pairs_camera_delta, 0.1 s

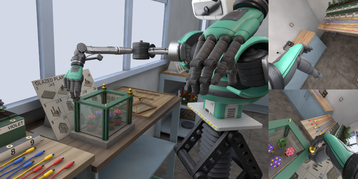R -264 27 1134, -5 96 27, -7 27 -96, 32, tips 15 24 124, 23 71 126, 6 71 125, -10 40 66, -21 39 59. L 146 -13 451, -4 97 26, 82 -12 57, 96, tips 15 12 123, 21 -106 124, 4 -106 125, -13 -107 122, -28 -104 102. Base. Camera 550, 5 -96 -26

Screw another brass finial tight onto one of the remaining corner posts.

R: position x=+0 y=+2 z=-1 rotation rx=+0.3 ry=-14.9 rz=-4.2 grip=+1 thumb thumb_x=+0 thumb_y=+0 thumb_z=+0 index index_x=+0 index_y=+0 index_z=+0 middle middle_x=+0 middle_y=+0 middle_z=+0 ring ring_x=+0 ring_y=+0 ring_z=+0 little little_x=-1 little_y=+0 little_z=+0 | L: position x=+0 y=+1 z=-1 rotation rx=+0.1 ry=+0.0 rz=+0.0 | base forward=+0 left=+0 turn_left=+0.0
